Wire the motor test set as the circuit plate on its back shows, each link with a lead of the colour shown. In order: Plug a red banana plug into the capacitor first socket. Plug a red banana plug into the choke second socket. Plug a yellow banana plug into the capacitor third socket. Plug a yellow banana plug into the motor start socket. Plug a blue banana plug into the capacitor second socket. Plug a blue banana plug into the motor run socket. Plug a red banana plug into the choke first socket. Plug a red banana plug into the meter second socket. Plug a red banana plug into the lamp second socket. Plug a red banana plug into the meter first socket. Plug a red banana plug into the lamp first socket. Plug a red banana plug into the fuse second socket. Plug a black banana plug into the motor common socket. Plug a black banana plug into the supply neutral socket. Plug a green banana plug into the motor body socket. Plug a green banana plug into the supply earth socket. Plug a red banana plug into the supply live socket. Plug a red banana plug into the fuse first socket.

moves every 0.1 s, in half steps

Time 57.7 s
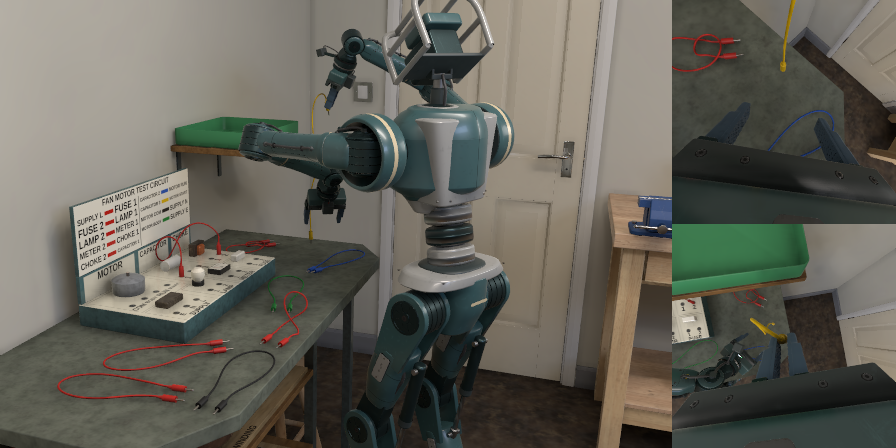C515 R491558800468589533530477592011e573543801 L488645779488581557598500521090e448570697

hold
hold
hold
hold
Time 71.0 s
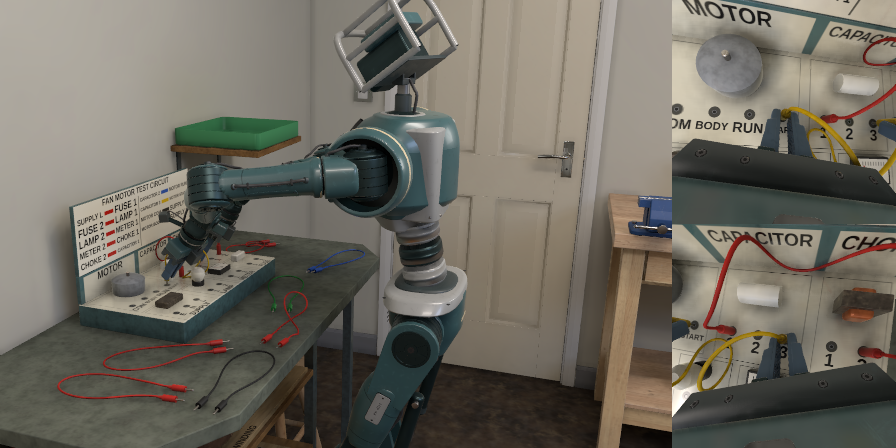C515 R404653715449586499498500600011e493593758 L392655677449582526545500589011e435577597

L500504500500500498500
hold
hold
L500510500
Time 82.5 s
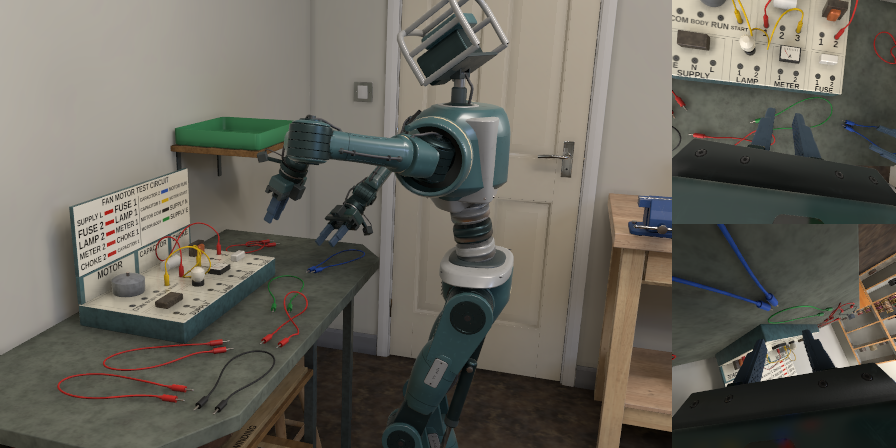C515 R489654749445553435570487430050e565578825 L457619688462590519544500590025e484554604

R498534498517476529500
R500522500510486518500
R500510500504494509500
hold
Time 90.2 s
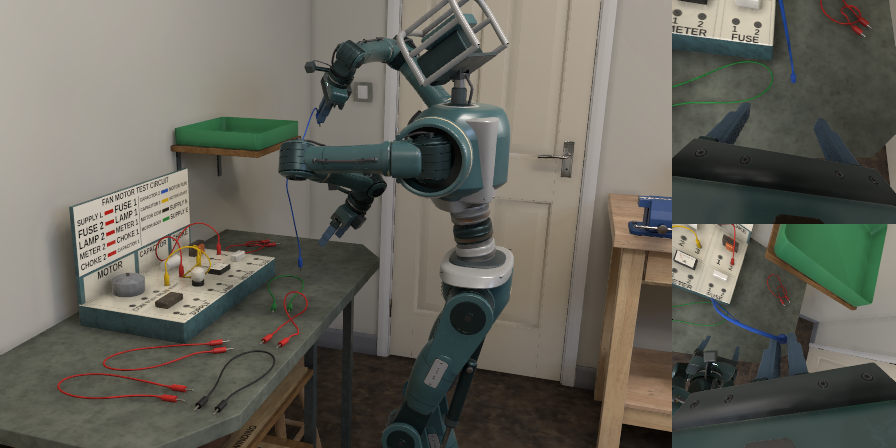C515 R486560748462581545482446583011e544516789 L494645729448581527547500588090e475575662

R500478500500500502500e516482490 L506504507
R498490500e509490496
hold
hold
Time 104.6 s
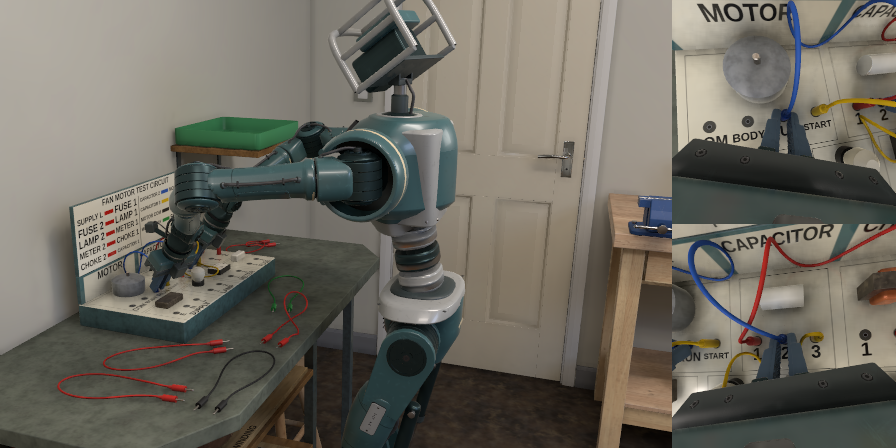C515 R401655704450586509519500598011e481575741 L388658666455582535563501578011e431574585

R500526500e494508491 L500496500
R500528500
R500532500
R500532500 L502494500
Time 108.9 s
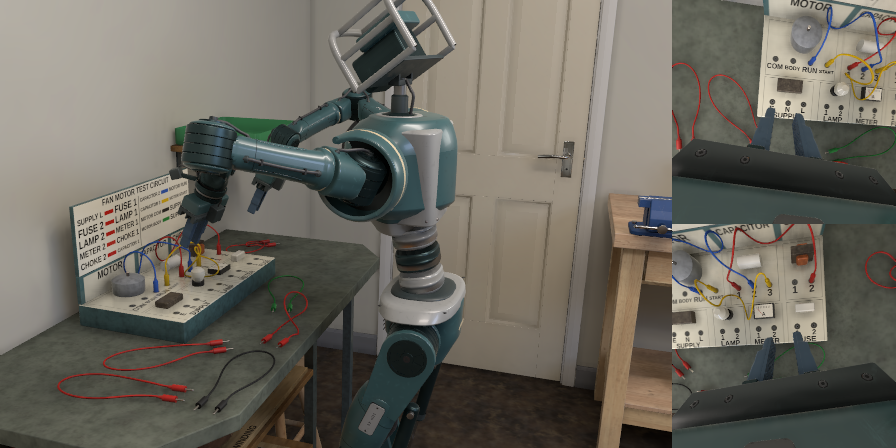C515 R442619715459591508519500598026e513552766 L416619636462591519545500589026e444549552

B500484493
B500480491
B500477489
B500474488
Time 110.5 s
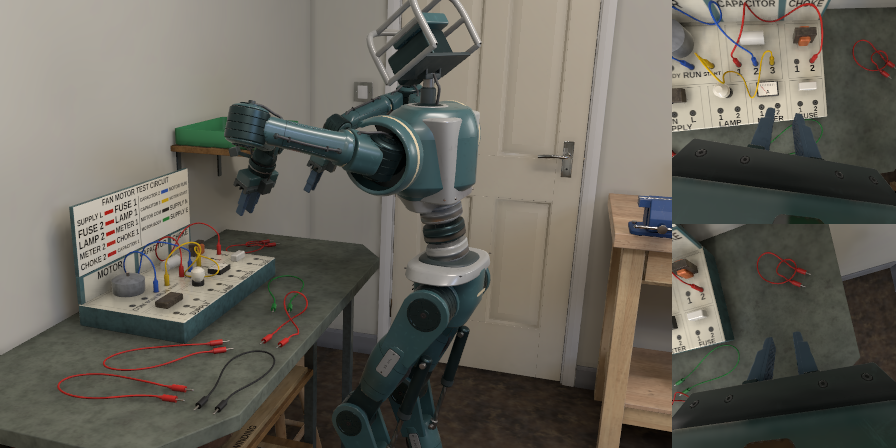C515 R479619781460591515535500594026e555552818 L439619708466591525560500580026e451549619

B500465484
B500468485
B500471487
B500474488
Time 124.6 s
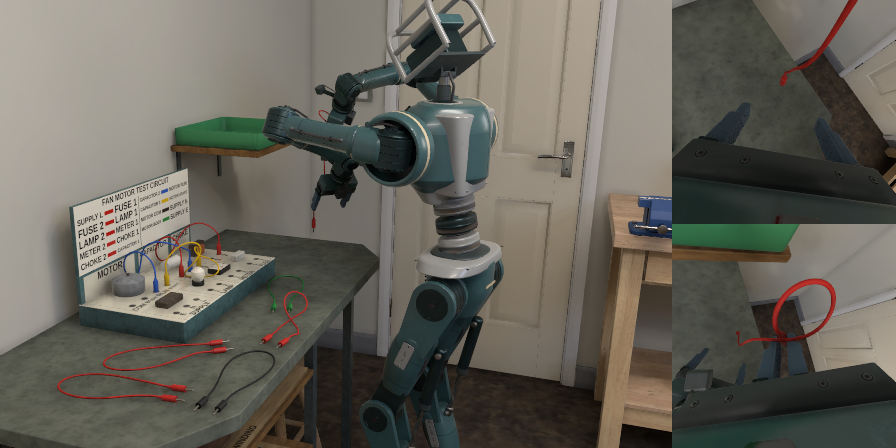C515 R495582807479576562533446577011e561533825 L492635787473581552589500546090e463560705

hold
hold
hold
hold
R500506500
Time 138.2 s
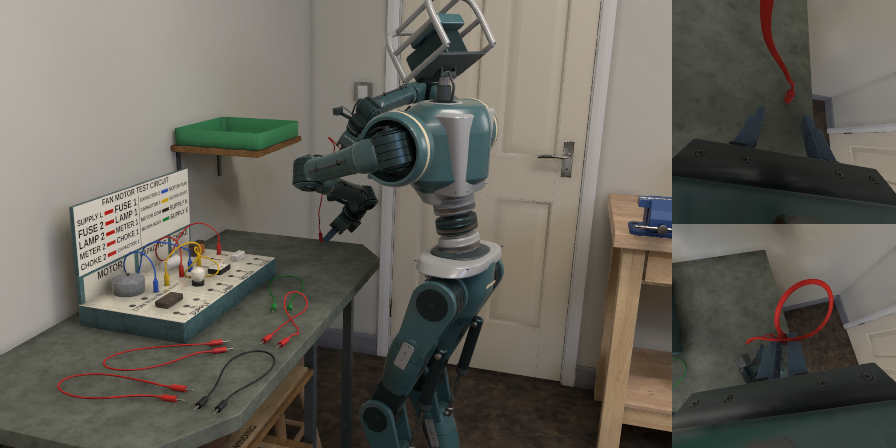C515 R498602806456581540538476589011e574547837 L493665804449571549544473585048e480596722

L476514520506492499500
L477506515
L478504513e501494504
L485502507500500500500
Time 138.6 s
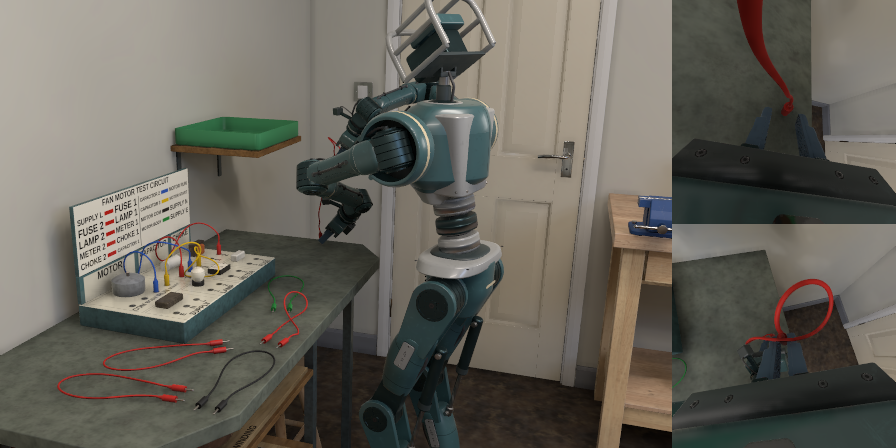C515 R498602806456581540538476589011e574547837 L488667808448570549541470586034e482597723

L491500504
hold
L498500500
hold
hold
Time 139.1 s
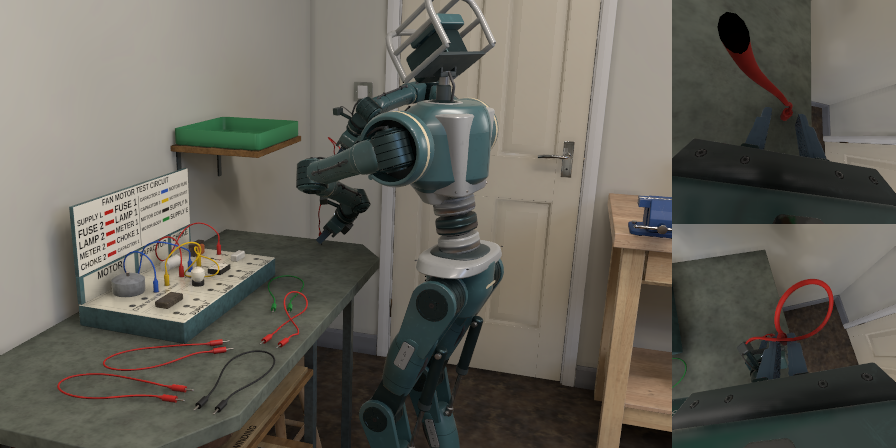C515 R498602806456581540538476589011e574547837 L487667809448570549541470586034e482597723

L499502504
L497502507500500500466
hold
L500500502
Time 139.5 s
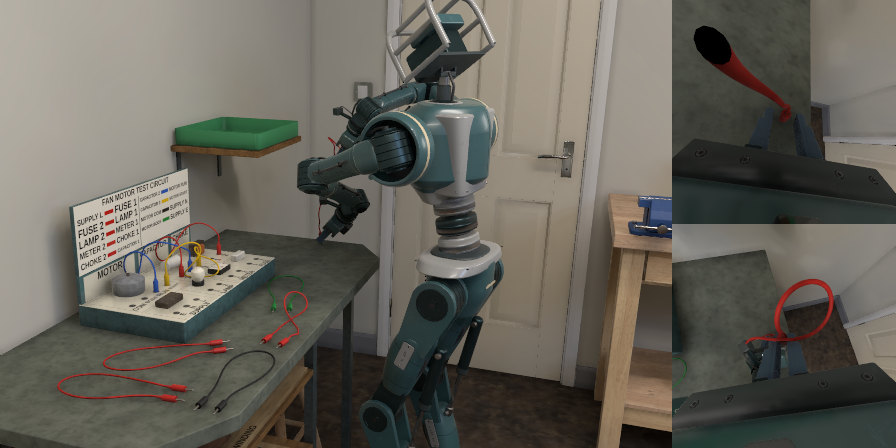C515 R498602806456581540538476589011e574547837 L487668810448570549541470586025e482597723

hold
hold
hold
R502500502 L500498500
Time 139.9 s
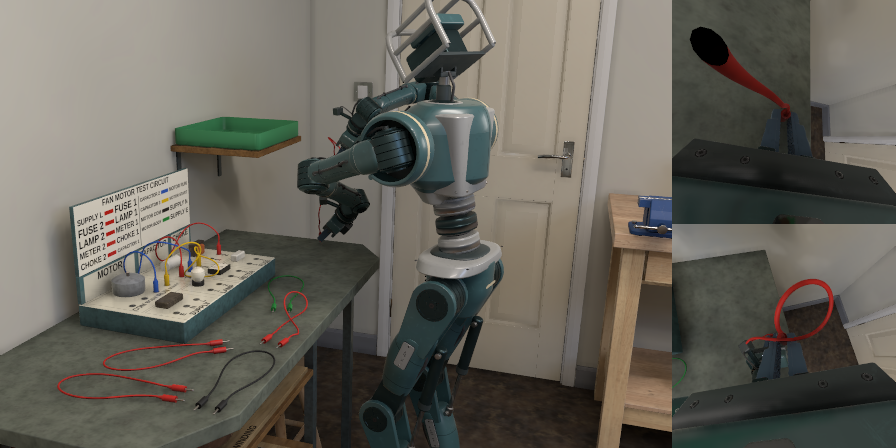C515 R498602806456581540538476589011e574547837 L487668810448570549541470586011e482597723

R505492505 L499488496
R508484510 L498476490498502500500
R515474521498502502500 L494454481494504501500
R521470532495502505500 L492434471493506504500e461452482
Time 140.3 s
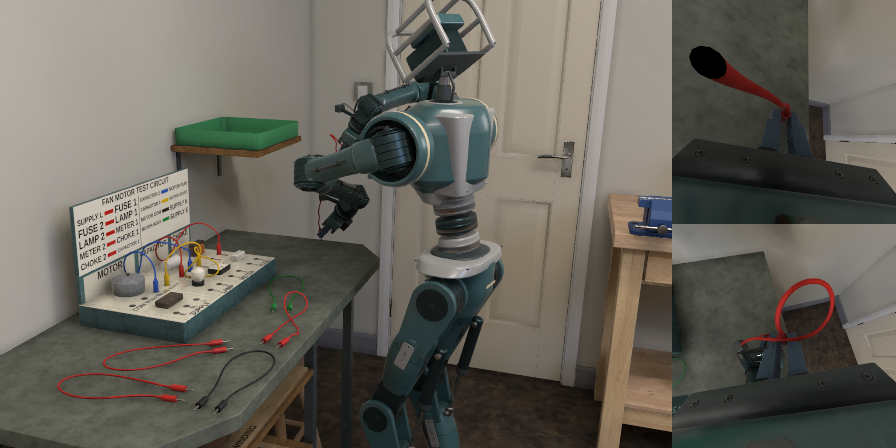C515 R500600808456581540539477589011e578546838 L486662807448571548542472586011e479594722

R528470541493500508500 L490424463493508504500e456440477
R531476548493500508500 L487420458491508504500
R532490552493502508500 L484422454489508505500
R530506553492502510500 L483424452487510507500
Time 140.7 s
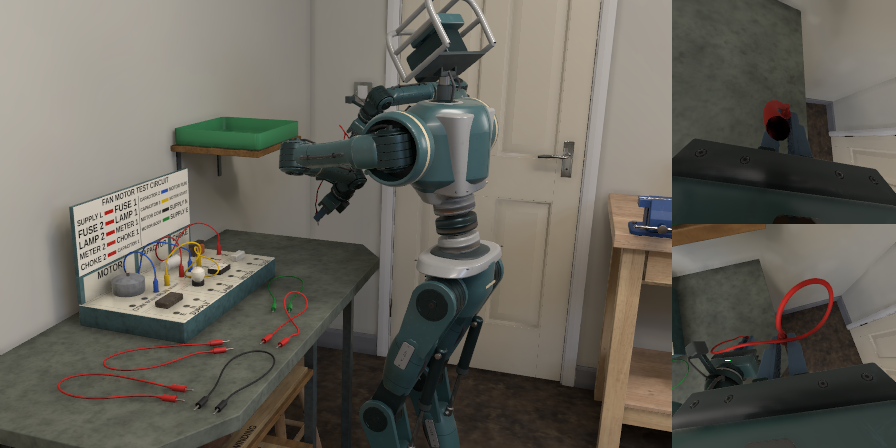C515 R506595818452580536540483590011e595550840 L484646799449572547549479585011e470582716

R522530542490502510500 L482426449487512507500e465438461
R510552528490502510500 L482428447487512505500e465434454
R501566514492502510500 L480430445487512505500e468436450
R495570505492500510500e516526500 L479434443485514505500e472440449
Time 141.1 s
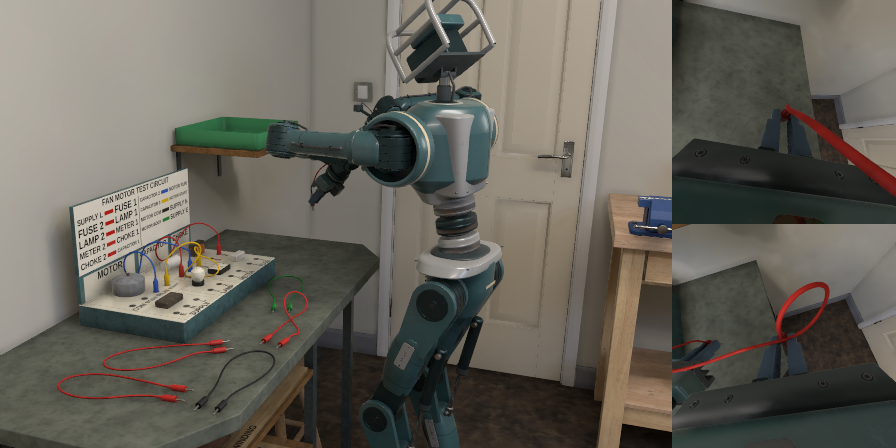C515 R509602824447579532542492590011e605559841 L480632789450574545556487582011e463569706

R492564500493500508500 L479438441485514507500e478444446
R491556496495500505500 L479446443487514505500e482454445
R493544495495500505500 L484462456489510505500e486464454
R495530495 L490476472493506504500
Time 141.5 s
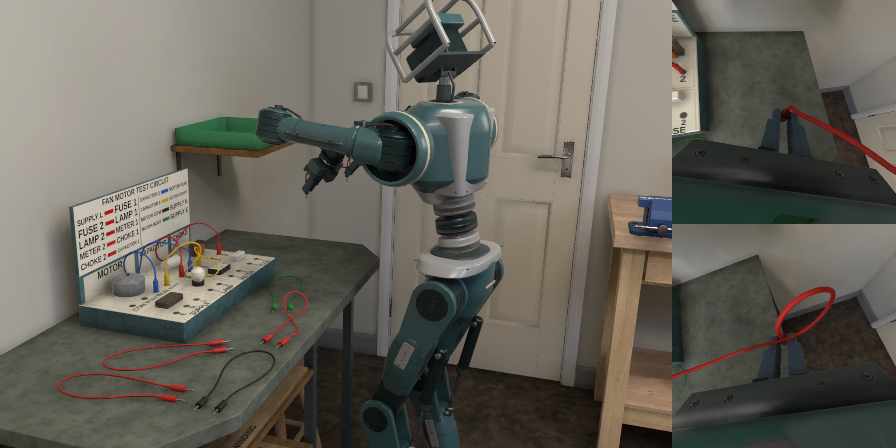C515 R507616824442577528542499591011e605562841 L476619777452576543565498576011e458558695

R498516498
hold
L500500500
hold
hold
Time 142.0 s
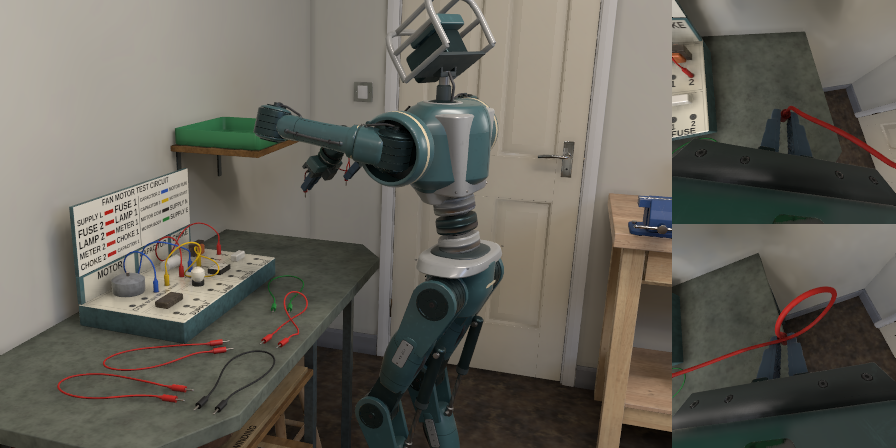C515 R507618824442577528542500591011e605563842 L475618775451576542566500575011e458557694

B500501500
B499505500
B498509500
B498513500
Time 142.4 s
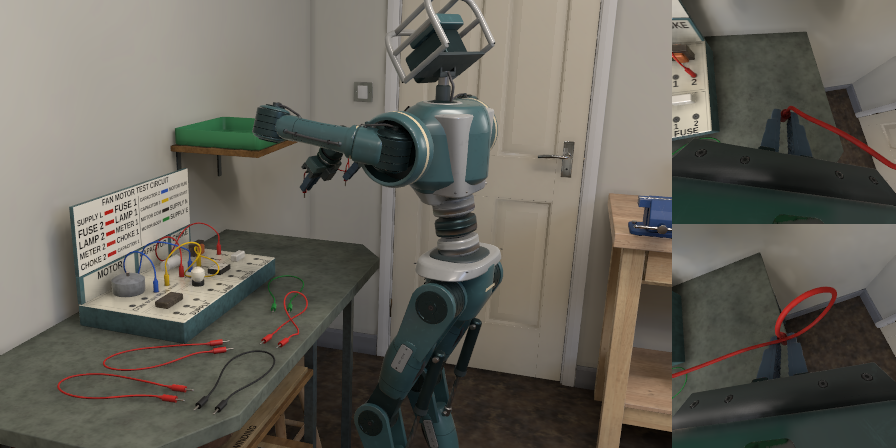C515 R506618821442577527542500591011e604563840 L474618773451576542566500575011e457557692

B497517499
B497520499
B496523500
B495526500
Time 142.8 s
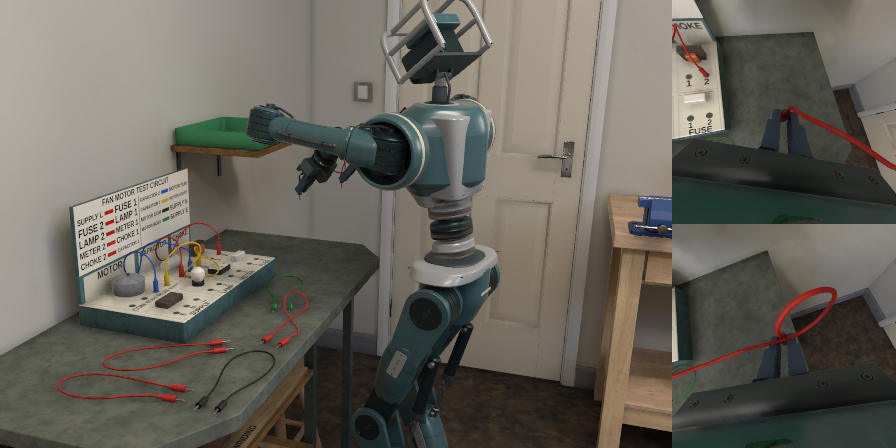C515 R502618813442577528542500591011e601563832 L471618765451576542566500575011e454557685

B495529500
B495532499
B494534499
B494536499
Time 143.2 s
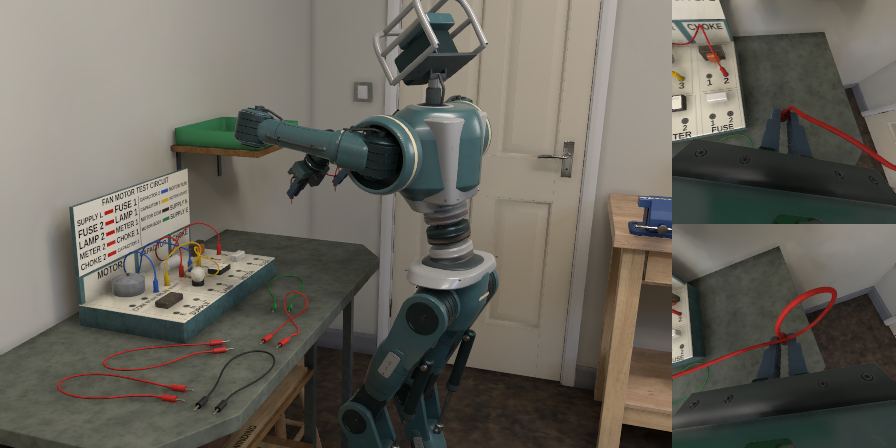C515 R497618801442577528543500590011e596563820 L465618752452576542566500575011e449557673

B494537500
B493538500
B493539500
B493540499
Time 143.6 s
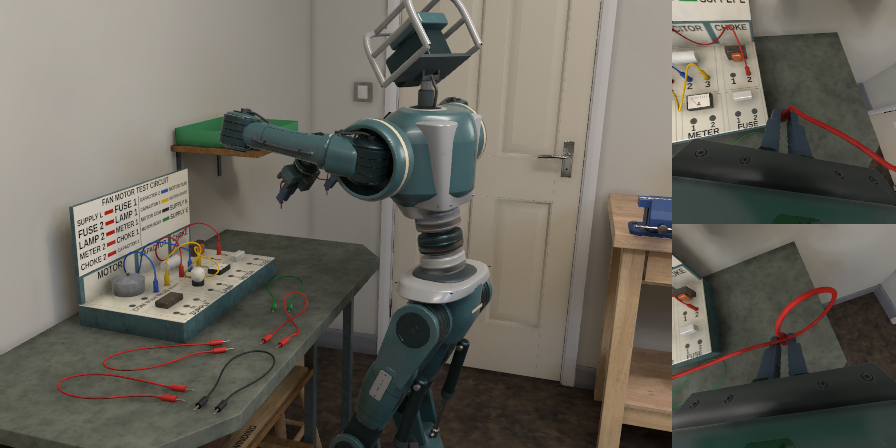C515 R490618786442577528543500590011e590563805 L459618737451576542566500575011e442557658

B493540499
B493540499
B493539500
B493539500
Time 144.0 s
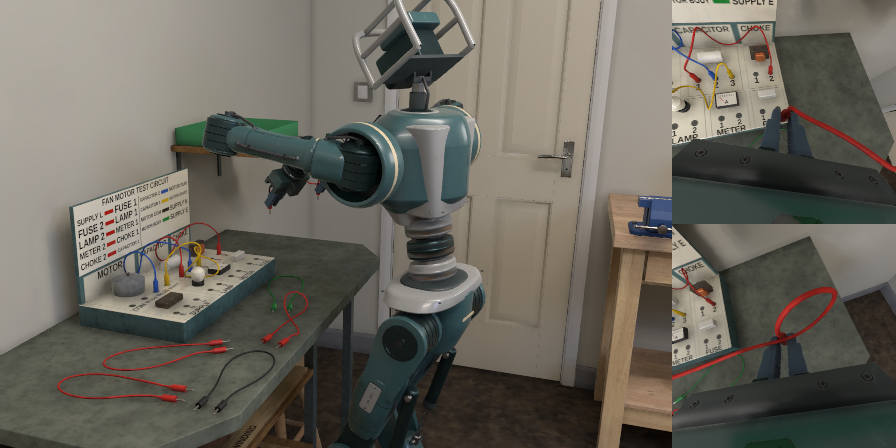C515 R485618772442577528543500590011e583563790 L453618724452576543566500575011e435557642

B494537499
B494535499
B494533499
B495531500
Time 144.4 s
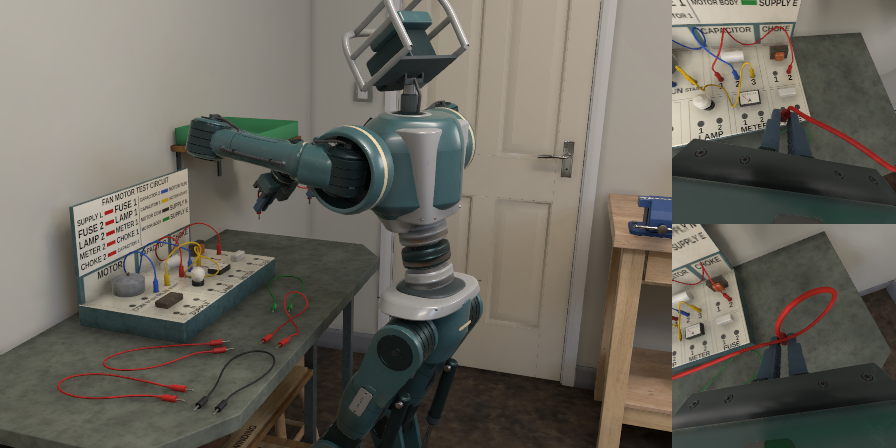C515 R478618757442577528543500590011e577563775 L446618709452576543566500575011e429557629

B495529500
B496526500
B496523499
B497518500
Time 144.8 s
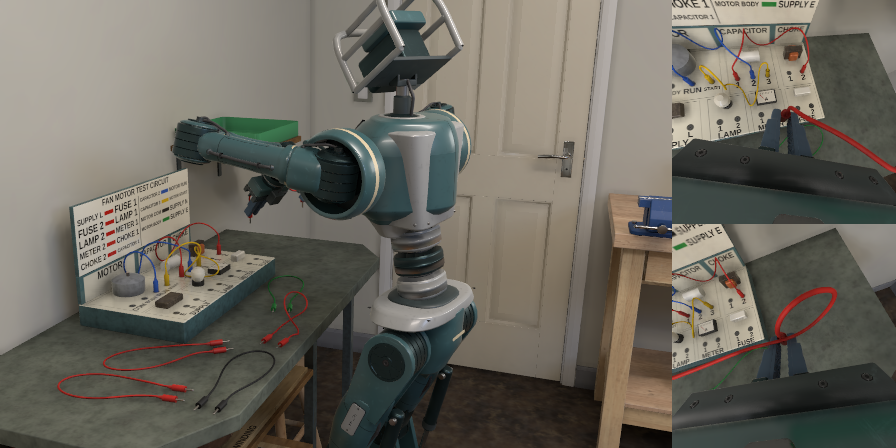C515 R474618747442577528543499590011e573563765 L442618699452576543566500575011e425557619

B497515500
B498512500
B498509500
hold
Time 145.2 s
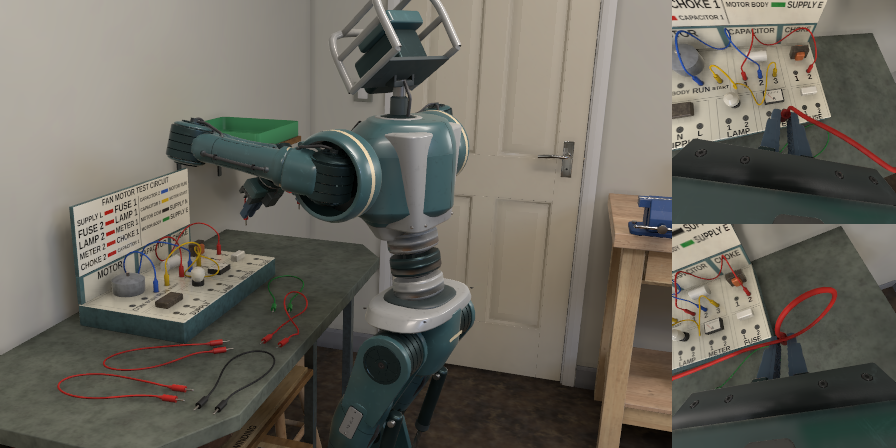C515 R472618743442577528543499590011e570563760 L440618694452576543566500575011e422557613

hold
hold
hold
hold
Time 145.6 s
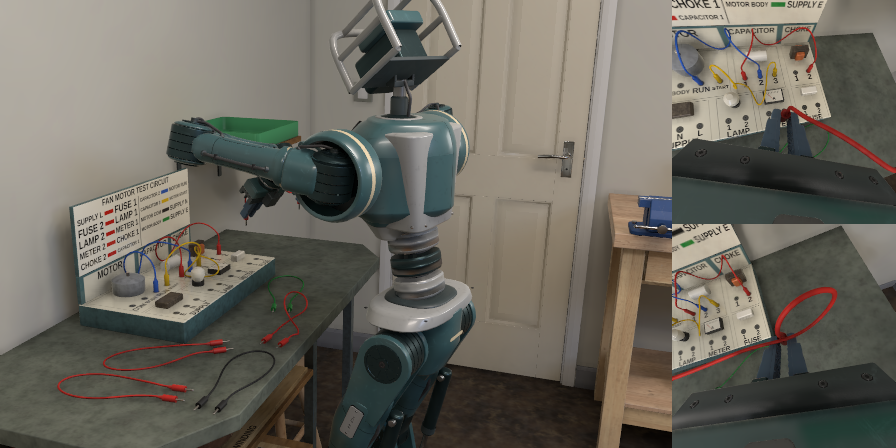C515 R472618743442577528543500590011e570563760 L440618695452576543566500575011e422557613

R485500497 L495500495
R468500495 L490500492
R438498487 L486500491
R412498483500498500500 L485500489500498500500
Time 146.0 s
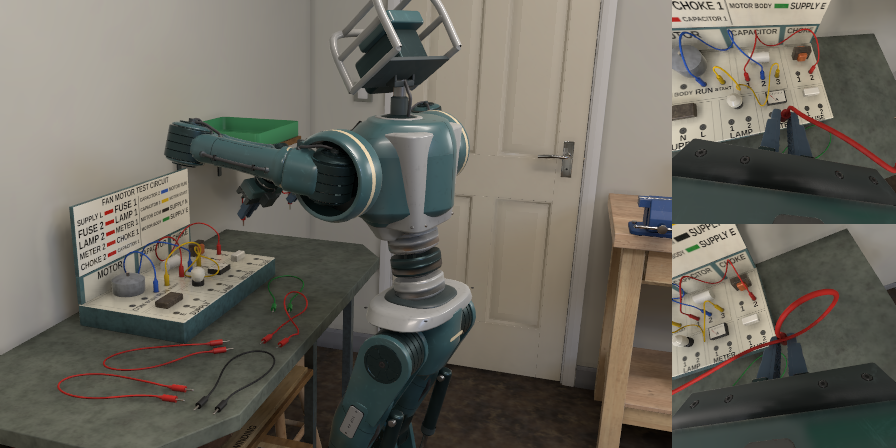C515 R463618741442577528543500590011e563562761 L438618693452576543566500575011e422557611

R395498478 L480502486
R391498479e390484485 L475504481500498500500
R387496480500498502500 L471504478500498500500
R387496480 L471504478500496502500
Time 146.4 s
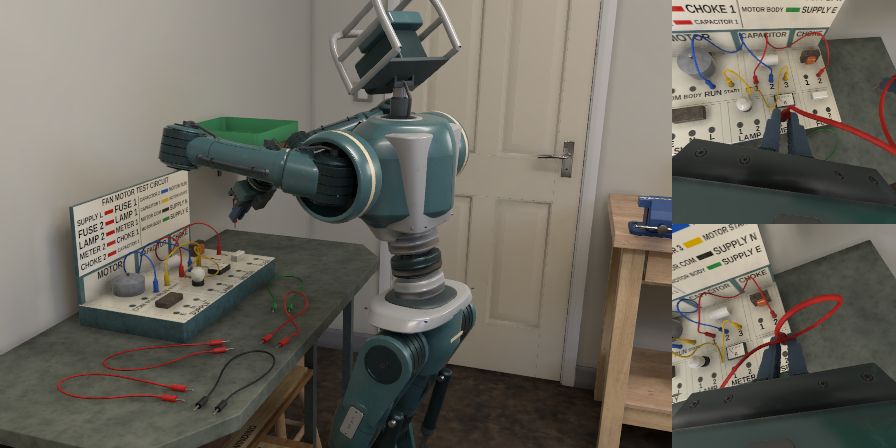C515 R443618737442577527542500591011e539559758 L434619690451576542565500576011e420558606

R389498481 L475506479
R392502483 L477510478e494502473
R398506486500498502500 L479514480502498500500e494504473
R409514485 L481518480e498506480
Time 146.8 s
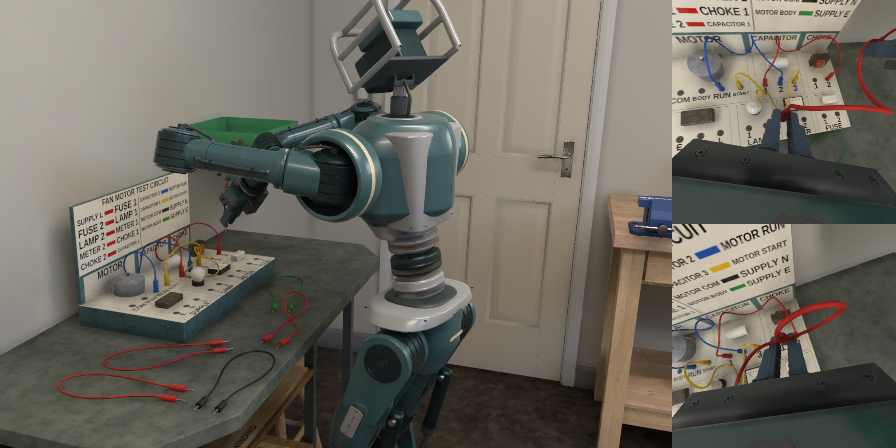C515 R418619733442577526541500591011e519561750 L428621685450576542564500577011e419559600

R428530489 L486522483500498500500
R451544492 L489520486
R474560495e471530480 L495524489
R491574496500498500500 L500524490
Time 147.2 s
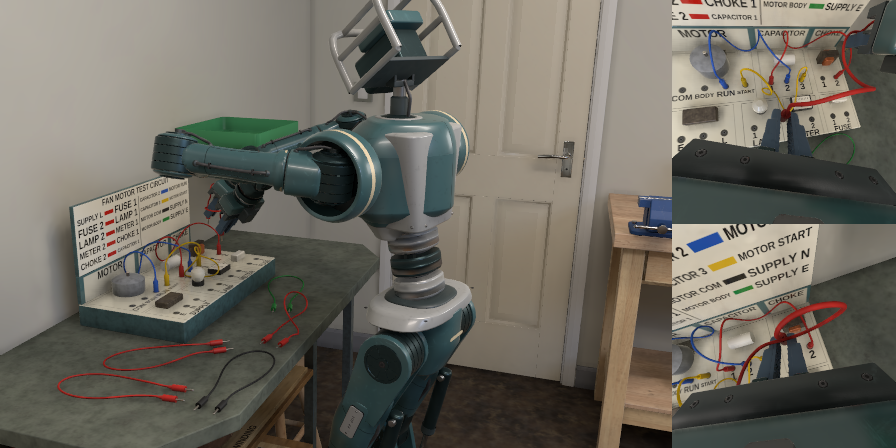C515 R408629731441577526541500591011e509567743 L426626682449576541563500578011e418561597

R503580497 L500526492
R507578496 L500524492500498500500
R507566496 L501518494
R506552499 L503514497
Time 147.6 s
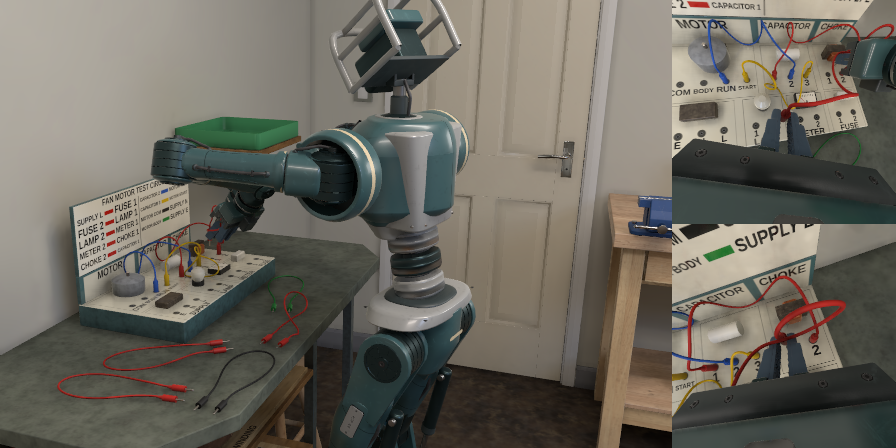C515 R409644730441577526540500592011e508575742 L426630680449576541562500578011e418564597

R502532502e495512495 L502512500
R500516502 L502510500
R500504500
hold
hold
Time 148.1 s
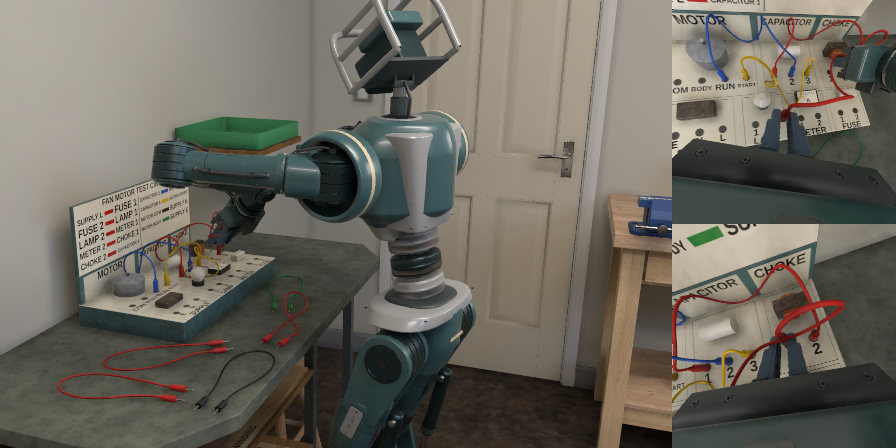C515 R410647731441577526540500591011e507577741 L427632680449576541562500578011e418566597

hold
hold
hold
R500500498
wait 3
R500508502502500500500
R500516502
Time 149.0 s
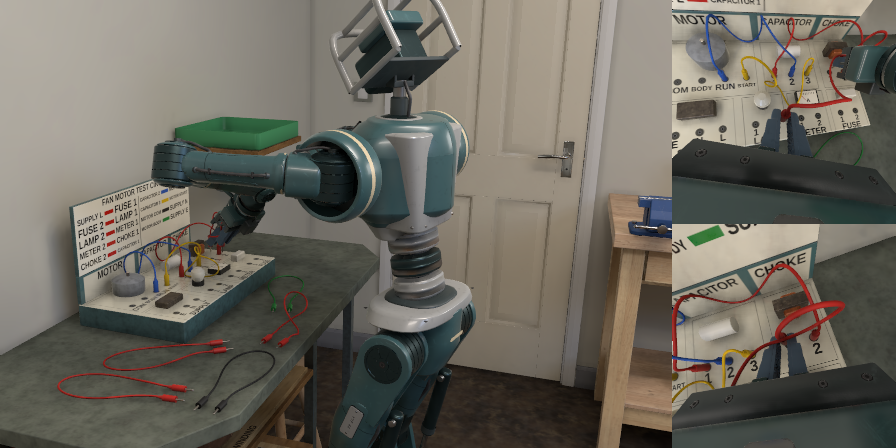C515 R410648731441577526540500591011e507578741 L427632680449576541562500578011e418566597

R500520502502500502500
R500518502
R500514502
R500510500
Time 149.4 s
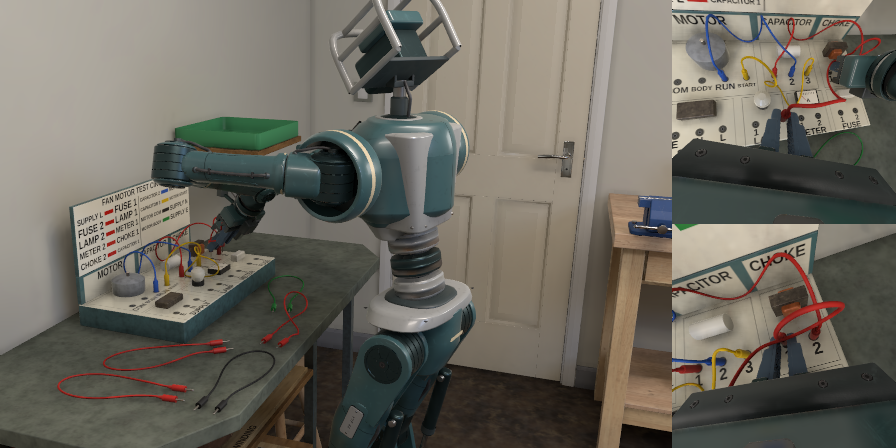C515 R410652731441576527540499591011e507580740 L427632680449576541562500578011e418566597

R500508498
R500506498
R500506502
R500508502
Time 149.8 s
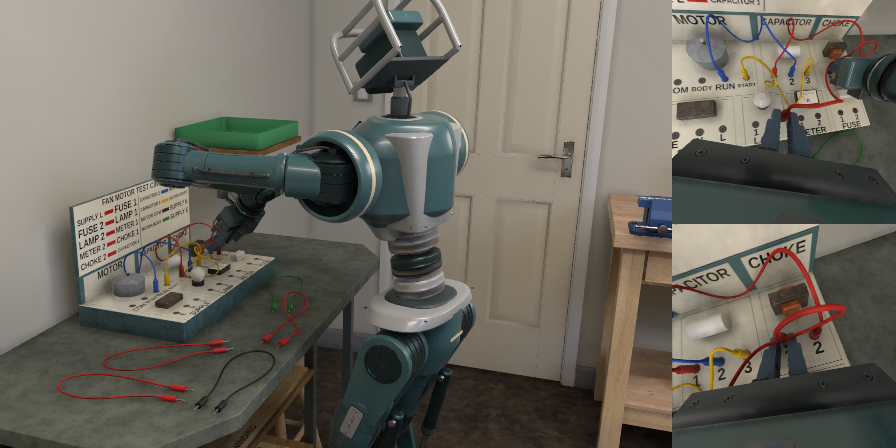C515 R410653731441576527540499591011e507581740 L427632680449576541562500578011e418566597

R500508502
R498508498
R498504498
hold
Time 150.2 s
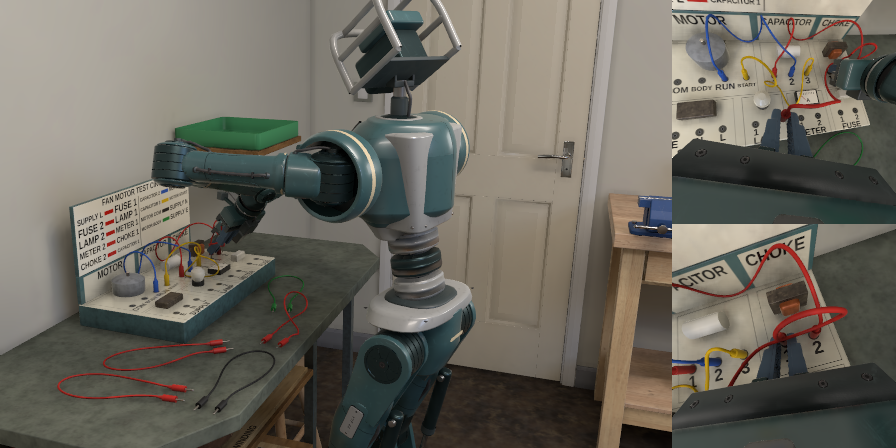C515 R410654731441576527541499591011e507581740 L427632680449576541562500578011e418566597

hold
R498510498
R500518498
R500522498
R498522498
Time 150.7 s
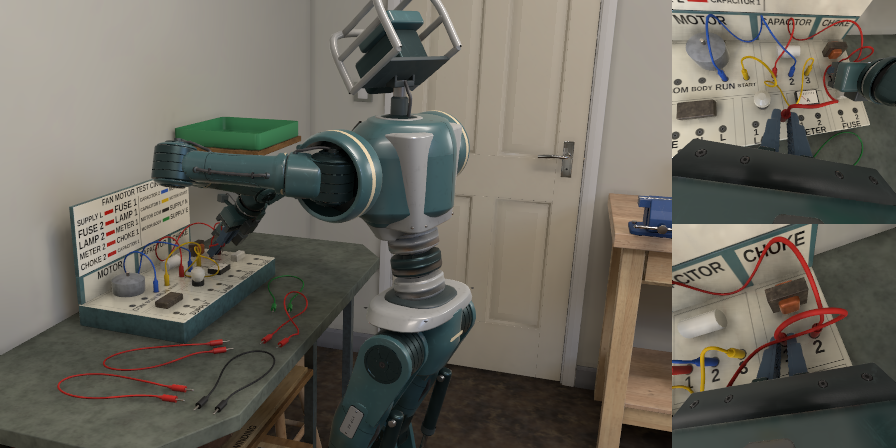C515 R410655731441576528541499591011e507583740 L427632680449576541562500578011e418566597

R498528498
R498532498
hold
R500524498
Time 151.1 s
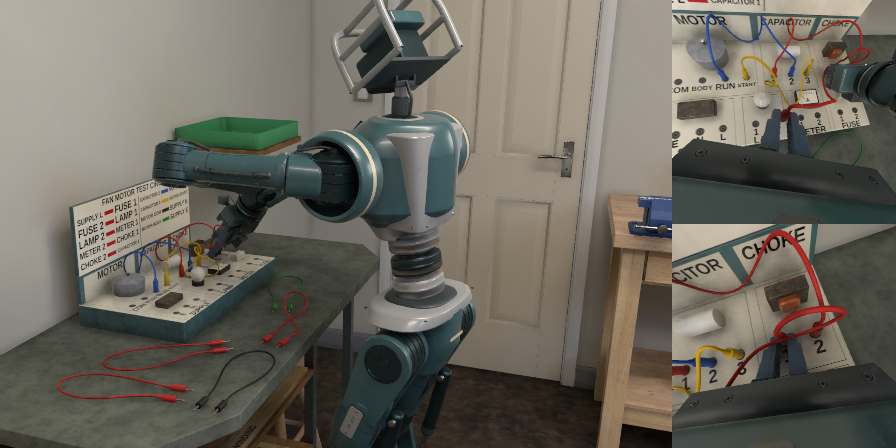C515 R410657731440575528541499591011e507584739 L427632680449576541562500578011e418566597

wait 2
R500516498
R500506498
R500500498e496490499
R500496498
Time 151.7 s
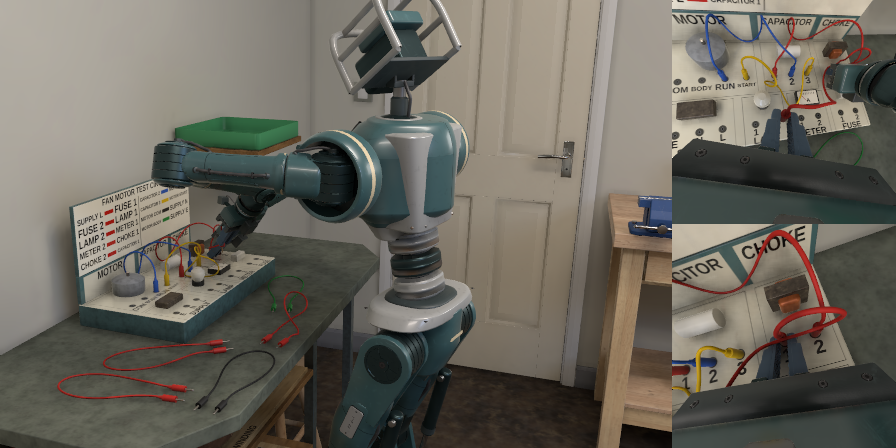C515 R410657731440576527541499591011e507584739 L427632680449576541562500578011e418566597

hold
hold
R500494498500500500514
hold
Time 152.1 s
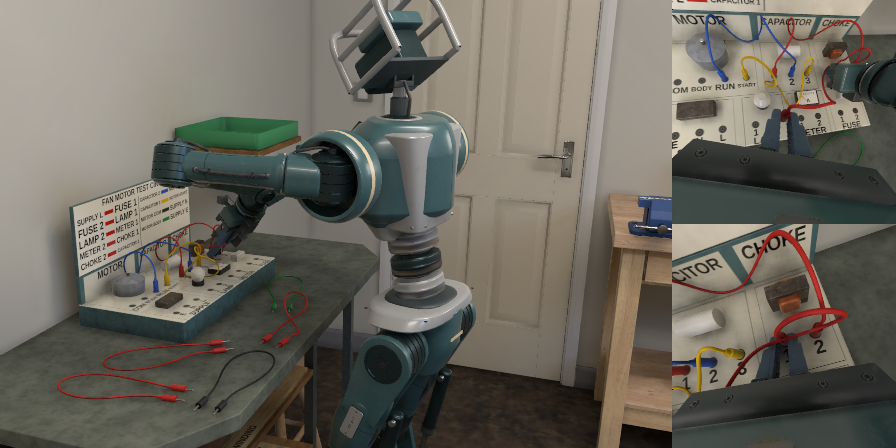C515 R409656731441576527541499591016e506583739 L427632680449576541562500578011e418566597

hold
hold
R504498499
R507490496
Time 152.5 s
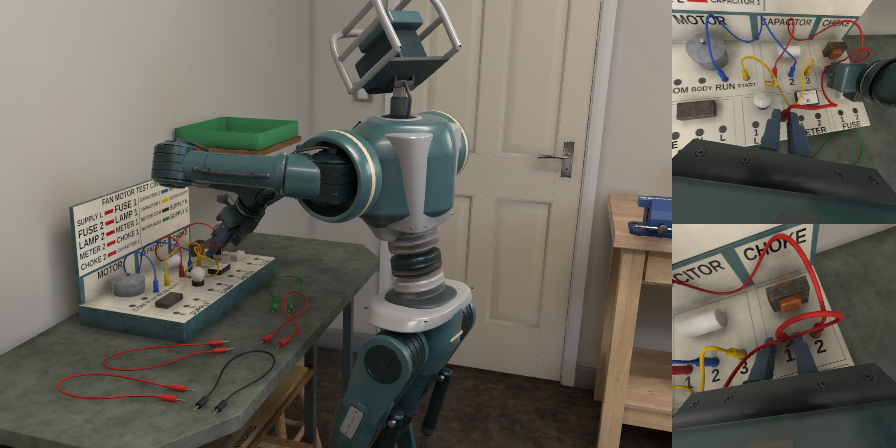C515 R410656731441576527541499591025e506582739 L427632680449576541562500578011e418566597

R517474494
R527456492
R542444495498500498500
R556442502497500495500e539452536
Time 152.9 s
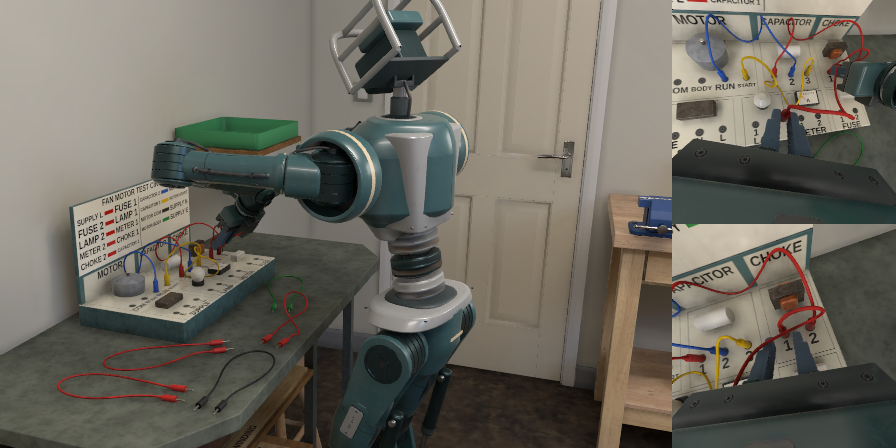C515 R415648729441576527540499591025e511578744 L427632680449576541562500578011e418566597

R570444513496500493500 L503502505
R583446523496500491500 L506504517
R593446531494502489500 L513508538
R598448536493502487500 L520512563
